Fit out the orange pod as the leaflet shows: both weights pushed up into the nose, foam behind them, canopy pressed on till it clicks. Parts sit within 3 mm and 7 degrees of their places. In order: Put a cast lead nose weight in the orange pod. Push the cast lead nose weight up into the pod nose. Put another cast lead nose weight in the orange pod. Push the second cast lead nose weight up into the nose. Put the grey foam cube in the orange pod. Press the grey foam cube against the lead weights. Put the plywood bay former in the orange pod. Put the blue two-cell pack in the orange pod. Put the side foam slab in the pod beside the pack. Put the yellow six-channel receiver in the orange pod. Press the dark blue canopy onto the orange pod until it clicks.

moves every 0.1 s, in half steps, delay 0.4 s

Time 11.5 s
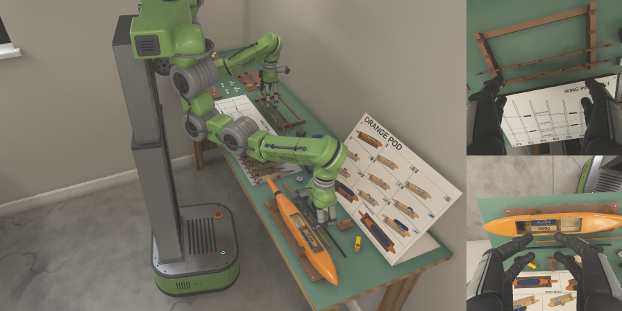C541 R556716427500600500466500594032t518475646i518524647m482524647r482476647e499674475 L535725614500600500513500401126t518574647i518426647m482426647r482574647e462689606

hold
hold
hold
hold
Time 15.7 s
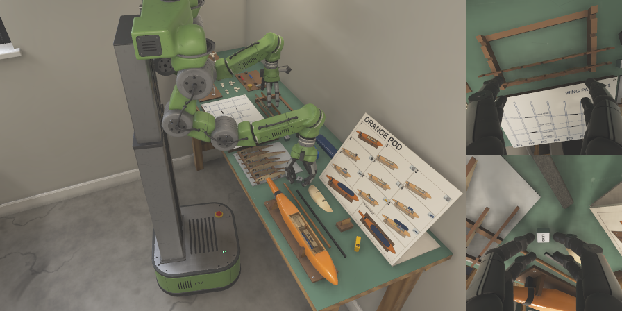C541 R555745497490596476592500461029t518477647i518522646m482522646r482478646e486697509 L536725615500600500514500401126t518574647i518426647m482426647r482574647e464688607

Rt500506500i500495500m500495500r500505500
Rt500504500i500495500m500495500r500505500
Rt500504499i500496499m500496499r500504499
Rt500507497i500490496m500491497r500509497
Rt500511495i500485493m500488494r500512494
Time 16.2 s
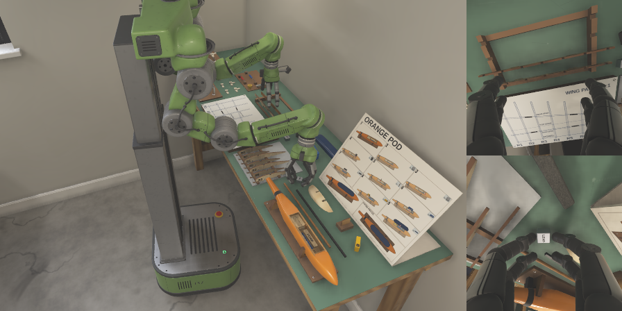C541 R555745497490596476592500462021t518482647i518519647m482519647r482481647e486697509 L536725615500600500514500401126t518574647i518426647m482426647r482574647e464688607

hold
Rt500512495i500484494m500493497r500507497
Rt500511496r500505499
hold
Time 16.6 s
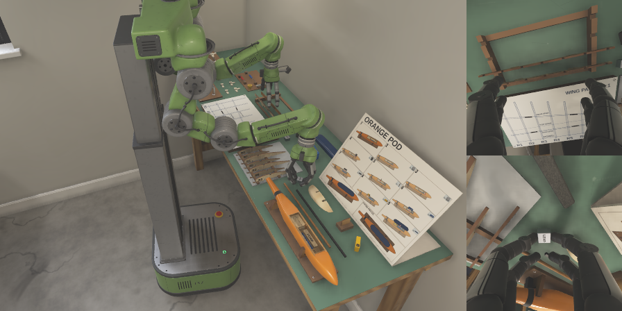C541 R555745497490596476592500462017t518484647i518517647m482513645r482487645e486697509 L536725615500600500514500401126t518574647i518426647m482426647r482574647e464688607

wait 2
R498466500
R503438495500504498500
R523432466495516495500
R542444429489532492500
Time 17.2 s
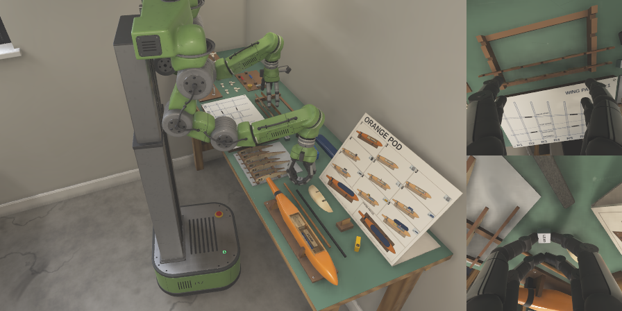C541 R555745497490596476592500462016t518485647i518517646m482507643r482494643e486697509 L536725615500600500514500401126t518574647i518426647m482426647r482574647e464688607

R543458394482542489500
R530468374480548485500
R510474365479548483500e522502468
R495474361479546481500
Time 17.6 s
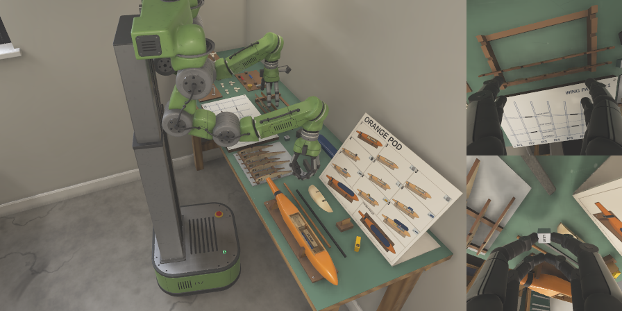C541 R558734492490596474589497455016t518485647i518516646m482507643r482494643e488692508 L536725615500600500514500401126t518574647i518426647m482426647r482574647e464688607

R480476364479544481500
R466478368479540481500
R455482373481536483500
R447484376483532484500
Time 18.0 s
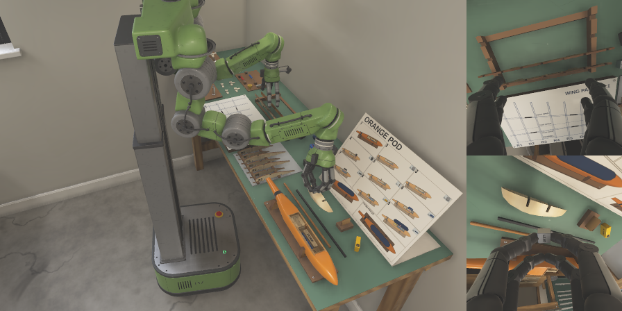C541 R564728466490593465568481429016t518485647i518516646m482507643r482494643e497691503 L536725615500600500514500401126t518574647i518426647m482426647r482574647e464688607

R453492388488522488500
R465502400491514491500e495508468
R479508414
R489512429
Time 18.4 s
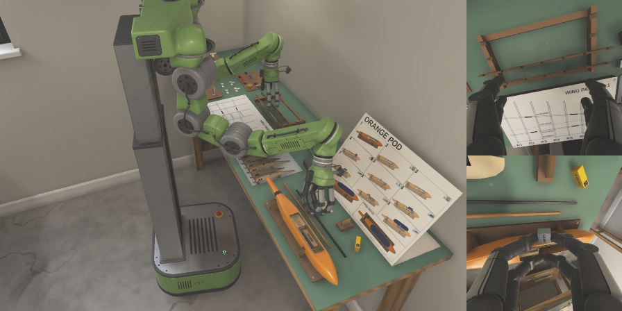C541 R557724439490589456543464417016t518485647i518516646m482507643r482494643e497694495 L536725615500600500514500401126t518574647i518426647m482426647r482574647e464688607

R496508458
R498502486
hold
hold
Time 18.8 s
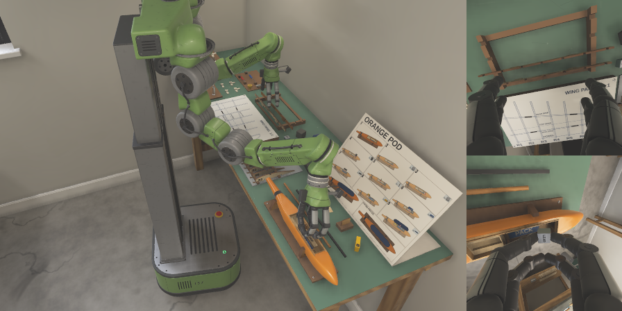C541 R551725419490588453533459415016t518485647i518516646m482507643r482494643e496696488 L536725615500600500514500401126t518574647i518426647m482426647r482574647e464688607

hold
hold
hold
R498498502
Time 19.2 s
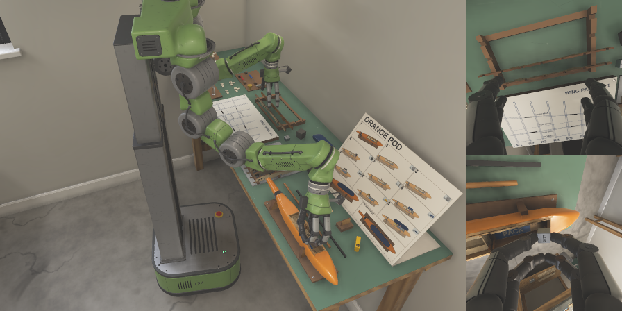C541 R551725415490588453533458416016t518485647i518516646m482507643r482494643e497696486 L536725615500600500514500401126t518574647i518426647m482426647r482574647e464688607

hold
hold
R496500503
R496506501
R496510501
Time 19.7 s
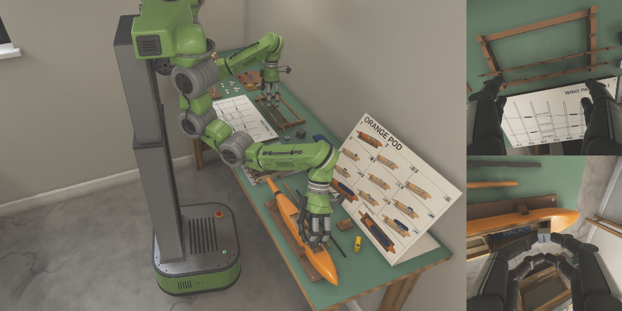C541 R551726415490588453533458416016t518485647i518516646m482507643r482494643e497696486 L536725615500600500514500401126t518574647i518426647m482426647r482574647e464688607

R498508500
R498508500
R498508502
R498508502
R498508502
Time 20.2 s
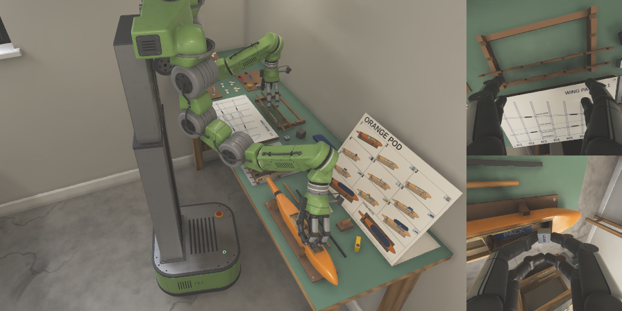C541 R551727415490588453533458416016t518485647i518516646m482507643r482494643e497697486 L536725615500600500514500401126t518574647i518426647m482426647r482574647e464688607

R498508500
R498510502
R498510502
R496508503
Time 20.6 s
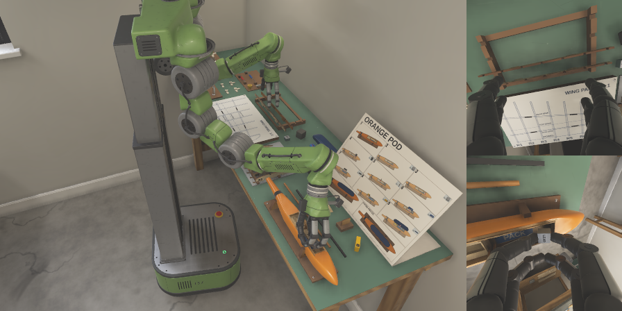C541 R551729415490588453533458416016t518485647i518516646m482507643r482494643e496698486 L536725615500600500514500401126t518574647i518426647m482426647r482574647e464688607

R496506501
hold
hold
hold
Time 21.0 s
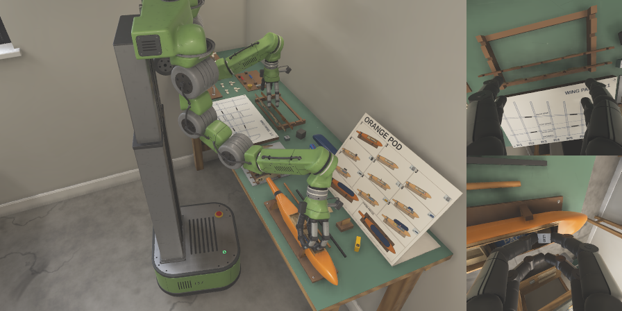C541 R551732415490588453534458416016t518485647i518516646m482507643r482494643e496699487 L536725615500600500514500401126t518574647i518426647m482426647r482574647e464688607

R498498502t500506498i500491497m500497499r500502499
Rt500501500i500499500m500499500r500501500
Rt500499500i500501500m500501500r500499500
Rt500499500i500502500m500502500r500498500
Rt500498500i500502500m500502500r500498500
Rt500497500i500502500m500503500r500497500
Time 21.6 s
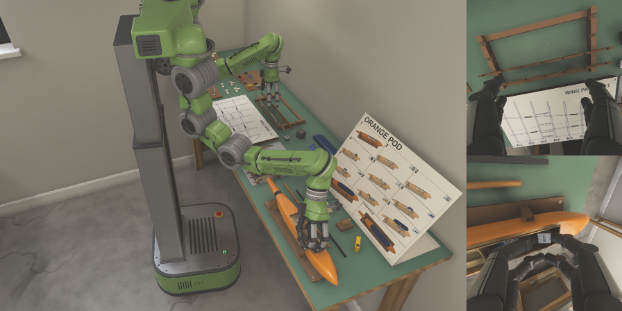C541 R551733415490588453533458416016t518484647i518516646m482507643r482494643e496700487 L536725615500600500514500401126t518574647i518426647m482426647r482574647e464688607

Rm500506502r500493502
hold
Rt500499500m500504501
Rr500498500
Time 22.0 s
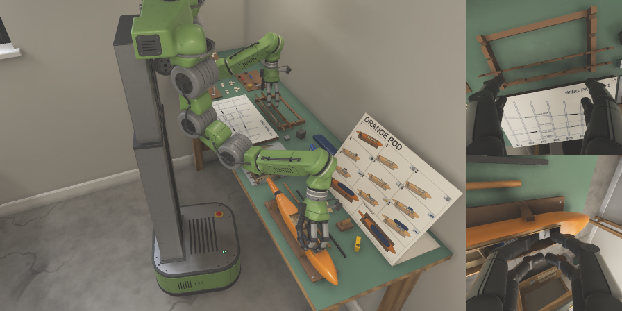C541 R551733415490588453533458416020t518483647i518519646m482509643r482492643e496700487 L536725615500600500514500401126t518574647i518426647m482426647r482574647e464688607

hold
Rt500498500i500502500
hold
hold
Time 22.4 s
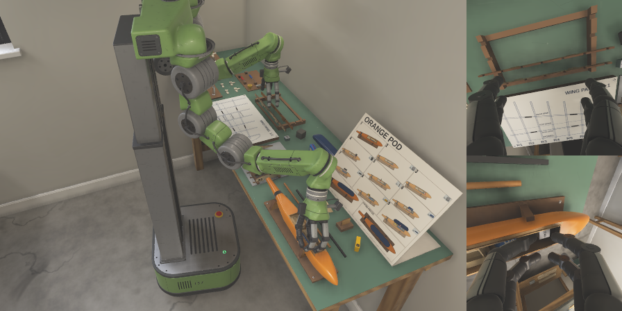C541 R551733415490588453533458416022t518481647i518519646m482514645r482486645e496700487 L536725615500600500514500401126t518574647i518426647m482426647r482574647e464688607

Rt500499500
R498498500502500498500t500493500i500508501m500507501r500493501
R498496498501498496500t500486500i500515501m500514502r500486502
R497496496503498493500t500482499i500520500m500516502r500484502
R499498496503498493500t500484499i500521500m500512501r500488501
R499498496503498493500t501489499i500520500
R499498496503496491500t501493500i500503500m500503500
R500498498503496491500t501496501i500494501
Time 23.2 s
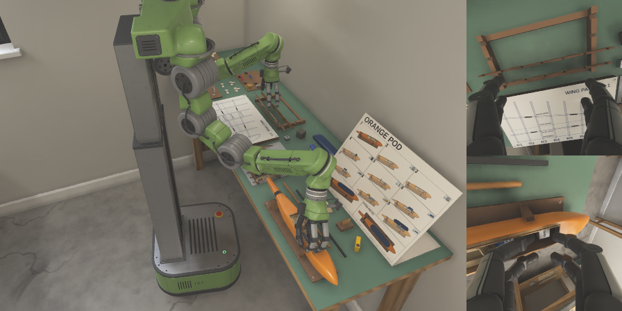C541 R551732415492588453533458416031t518475646i518522646m482520645r482479646e495700487 L536725615500600500514500401126t518574647i518426647m482426647r482574647e464688607

R500498498503498491500i500492501m500501500r500499500
R498498500501498494500t500500501
R500496498501496494500t500502501
R500496498503496491500t501503501
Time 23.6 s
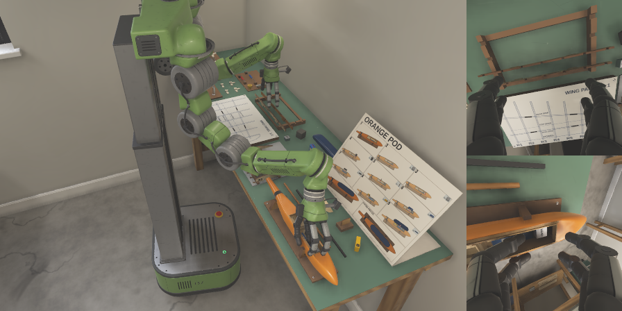C541 R551732414497589455533458415063t518462645i518541646m482532646r482468647e494700486 L536725615500600500514500401126t518574647i518426647m482426647r482574647e464688607

R499496496503498491500t501504501i500499500
R499496496501498492500t501505501
R501494494501498494500t501506500
R501496492
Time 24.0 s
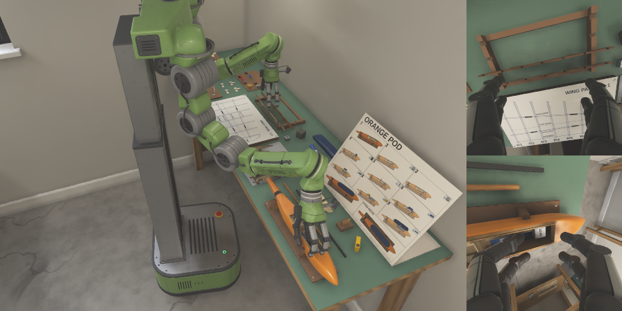C541 R551731413503590456533458416057t518461646i518534647m482533646r482467647e492701486 L536725615500600500514500401126t518574647i518426647m482426647r482574647e464688607

R502496490t500504500
R502498490t499501500
R502498490
R501498492t500499499
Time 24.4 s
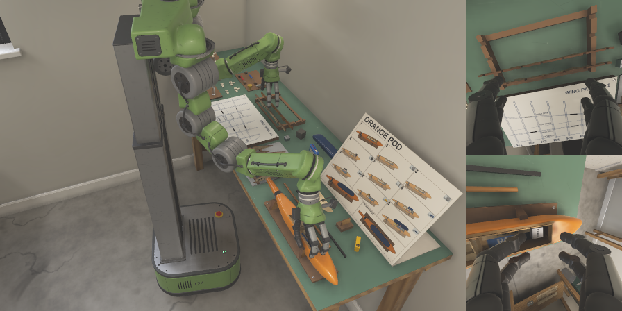C541 R551731412508590458533458416053t519465647i518533647m482533646r482467647e491702485 L536725615500600500514500401126t518574647i518426647m482426647r482574647e464688607

R501498492
R503500491
R503502491
R503502491
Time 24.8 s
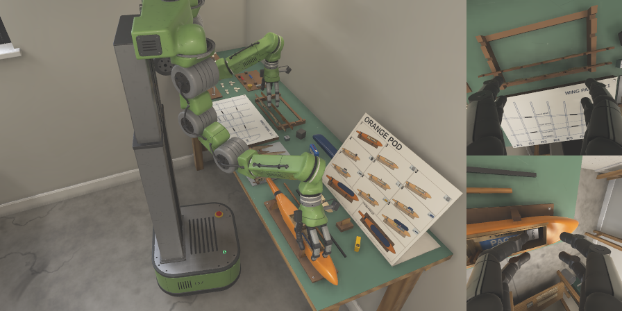C541 R552731410509591458533458415049t518468647i518533647m482533646r482467647e492701484 L536725615500600500514500401126t518574647i518426647m482426647r482574647e464688607

R502504490
R500504490
R500504490t499500501
R502506490t499501501
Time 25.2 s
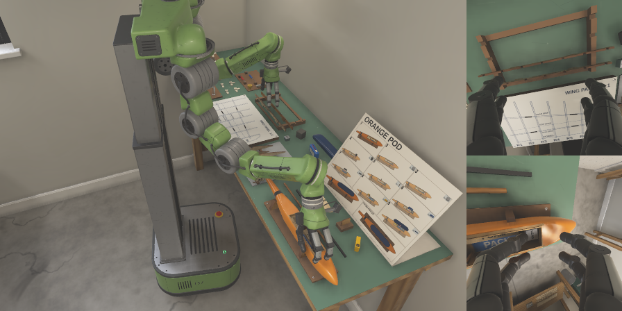C541 R553731408509591458533458415050t519467646i518533647m482533646r482467647e494700482 L536725615500600500514500401126t518574647i518426647m482426647r482574647e464688607

R504502489
R502500490t500501500
R503500491
R501498494t501501500
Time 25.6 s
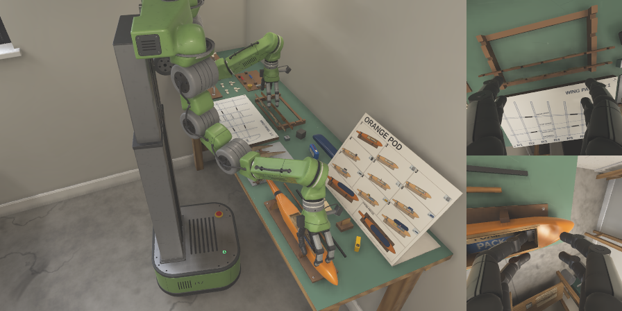C541 R554732406509591459533458415051t519466646i518533647m482533646r482467647e494700481 L536725615500600500514500401126t518574647i518426647m482426647r482574647e464688607

R500498498
R498498500500500498500
hold
hold
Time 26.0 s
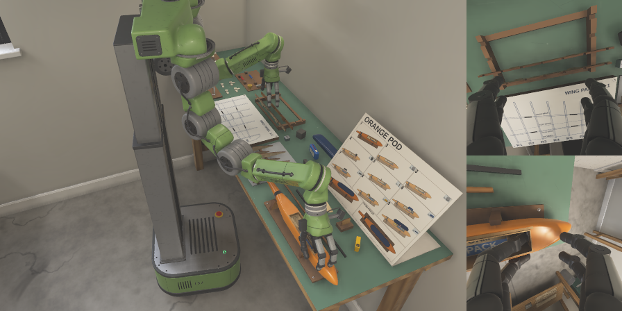C541 R555733403508591458533458415050t518467647i518533647m482533646r482467647e496700479 L536725615500600500514500401126t518574647i518426647m482426647r482574647e464688607

R492480517i500495500m500496500r500504500
R489462534500498502500i500490500m500490500r500510500
R492448552505490505500t500504499i500496499m500496499r500504499
R500446567512480510500t500509498i500492498m500492498r500508498
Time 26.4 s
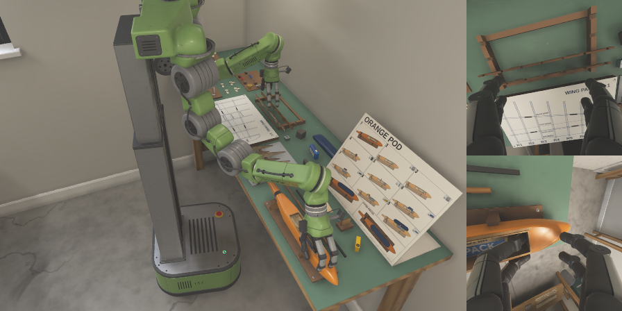C541 R555733403509590458533458415050t519467647i518533647m482533646r482467647e496700479 L536725615500600500514500401126t518574647i518426647m482426647r482574647e464688607

R514464597521462519500t500502500i500498500m500498500r500502500
R531488623530444526500t500504501i500497501m500497501r500503501
R537502636536432527500t500503501
R535504640536428523500t500505500
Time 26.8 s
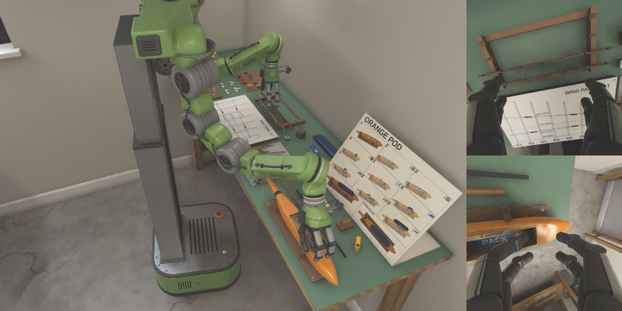C541 R554727409509591459536459416042t519468647i518526647m482526646r482473646e495699482 L536725615500600500514500401126t518574647i518426647m482426647r482574647e464688607

R530506643533426517500t500504499i500494499m500494499r500506499
R522506644526424512500t500502500i500499500m500499500r500501500
R514506646517422508500
R508506648511420504500
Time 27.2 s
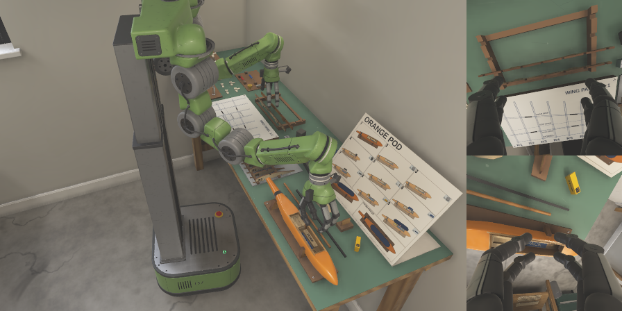C541 R559723432505598479568481429033t519474647i518523647m482523646r482476647e497691485 L536725615500600500514500401126t518574647i518426647m482426647r482574647e464688607

R504508649505420503500e473488553 Le502502500
R502508649502418502500i500501500m500501500r500499500e475496550
R500508650502418500500e482506545
R500508648502418500500e492512540
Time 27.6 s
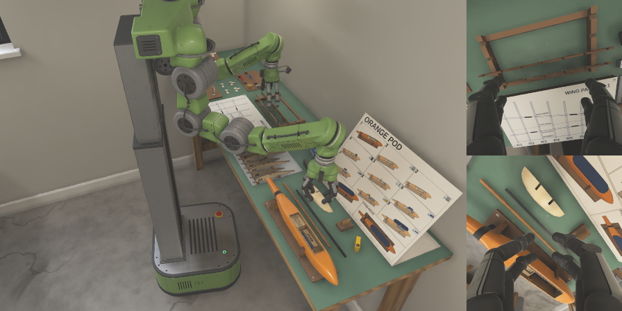C541 R564725462501600498596499473027t519478647i518521647m482521646r482479646e497687493 L536725615500600500514500401126t518574647i518426647m482426647r482574647e464688607

R502506645502418502500
R500508646502418502500
R496508646504418497500
R490508647503418491500
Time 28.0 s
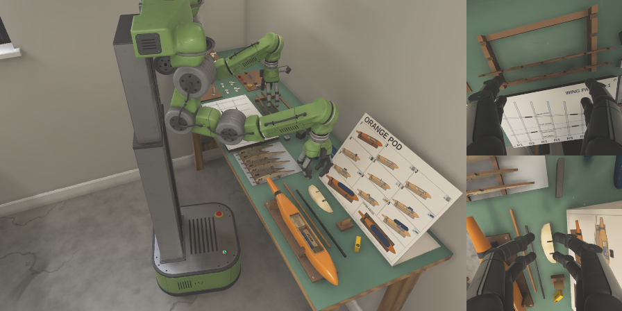C541 R565726492500600499595500531028t519478647i518522647m482522646r482478647e492686504 L536725615500600500514500401126t518574647i518426647m482426647r482574647e464689607

R479506645502416486500
R471508644501414480500
R462510641500414474500e461526524
R461514631500418472500e460524518
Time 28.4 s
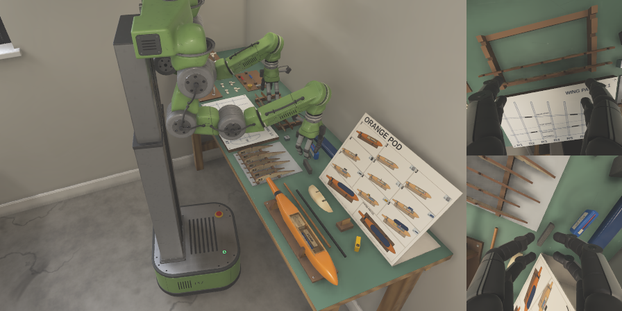C541 R565728522500600499562500578028t519478647i518522647m482522646r482478647e492687512 L536725615500600500514500401126t518574647i518426647m482426647r482574647e464689607

R469526602498436476500
R478538568497458482500
R489530534500478490500
R496514511
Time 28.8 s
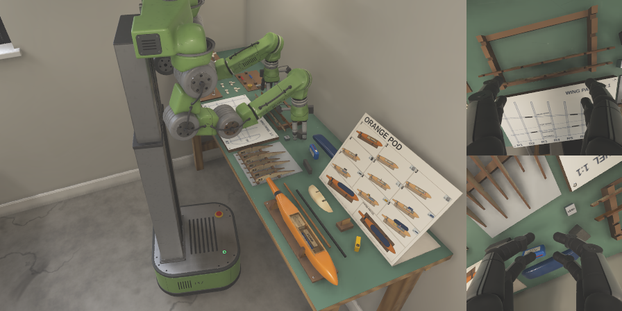C541 R561730552513599502506497600028t519478647i518522647m482522646r482478647e486691518 L536725615500600500514500401126t518574647i518426647m482426647r482574647e464689607

hold
hold
hold
hold
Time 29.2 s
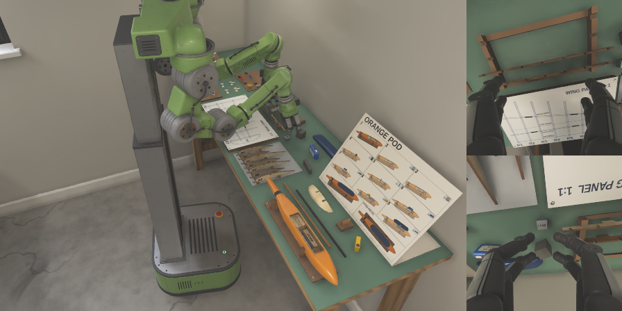C541 R556736568525597506473500596028t519478647i518522647m482522646r482478647e481696520 L536725615500600500514500401126t518574647i518426647m482426647r482574647e464689607

R500498498
R499498496
hold
hold
hold
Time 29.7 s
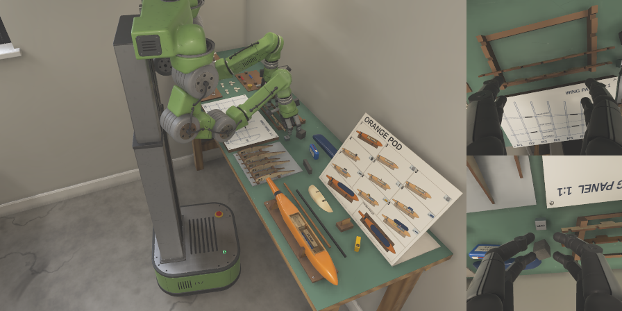C541 R556736568525597508472500596028t519478647i518522647m482522646r482478647e481697520 L536725615500600500514500401126t518574647i518426647m482426647r482574647e464689607

R495520495498496500500
R495540493498494500500
R495546493500494500500
R497534496
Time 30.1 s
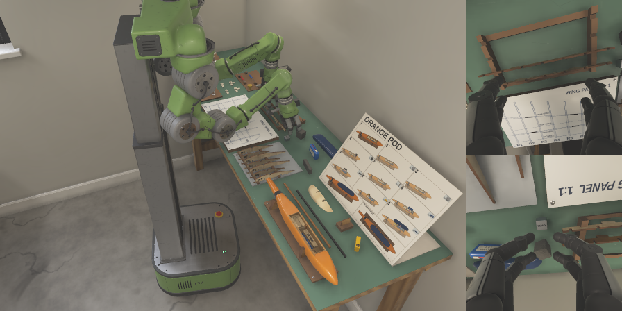C541 R556736568525597508472500596028t519478647i518522647m482522646r482478647e481697519 L536725615500600500514500401126t518574647i518426647m482426647r482574647e464689607

R497520496
R498506498
hold
hold
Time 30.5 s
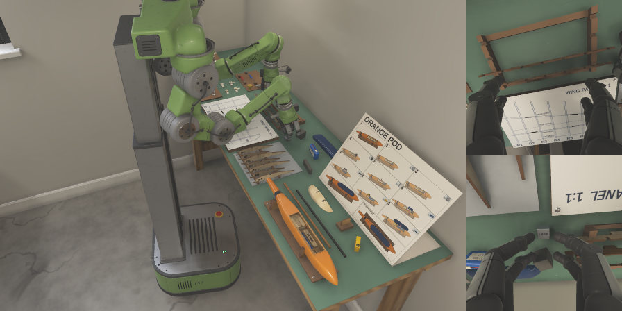C541 R556743567524597508469500595028t519478647i518522647m482522646r482478647e480699518 L536725615500600500514500401126t518574647i518426647m482426647r482574647e464689607

Rt500505500i500495500m500495500r500505500
hold
Rt500505500i500495500r500505500
Rt500504500i500495500m500495500r500505500
Rt500503499i500495499m500496499r500504499
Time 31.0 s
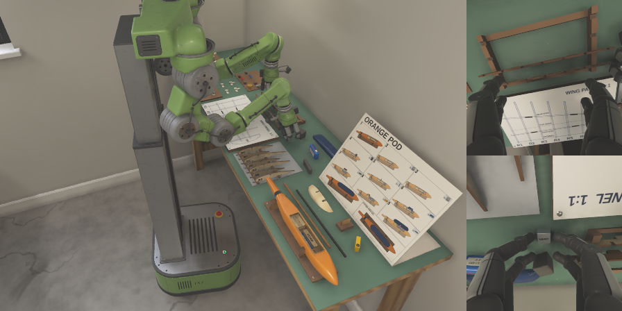C541 R556745567524597508469500595028t519478647i518522647m482522646r482478647e479700518 L536725615500600500514500401126t518574647i518426647m482426647r482574647e464689607

Rt500507497i500490496m500491497r500508497
Rt500510495i500485493m500488494r500512494
hold
Rt500511496i500485494m500493497r500508497
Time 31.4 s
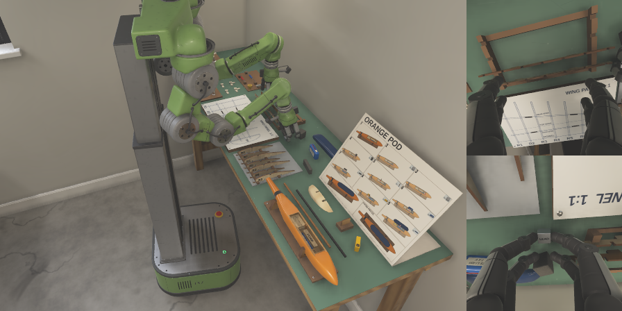C541 R556745567524597508469500595018t519483647i518518647m482516646r482484647e479700518 L536725615500600500514500401126t518574647i518426647m482426647r482574647e464689607

Rm500496499r500504499
hold
hold
R501470494
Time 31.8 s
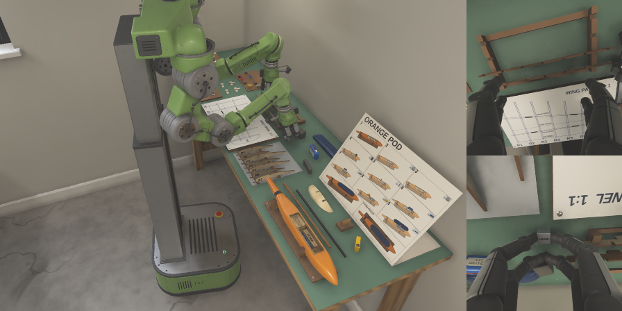C541 R556745567524597508469500595016t519484646i518516646m482507642r482493642e479700518 L536725615500600500514500401126t518574647i518426647m482426647r482574647e464689607

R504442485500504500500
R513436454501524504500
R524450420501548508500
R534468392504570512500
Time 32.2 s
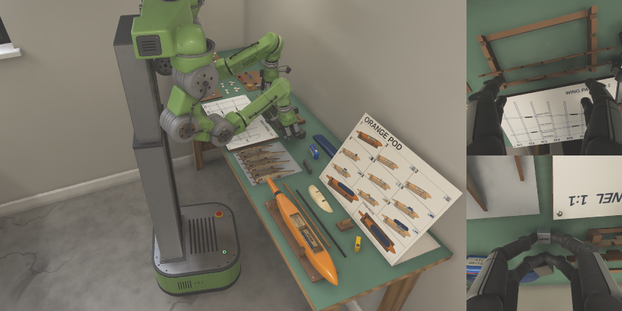C541 R556745567524597508469500595016t519484646i518516646m482506642r482494643e479700518 L536725615500600500514500401126t518574647i518426647m482426647r482574647e464689607

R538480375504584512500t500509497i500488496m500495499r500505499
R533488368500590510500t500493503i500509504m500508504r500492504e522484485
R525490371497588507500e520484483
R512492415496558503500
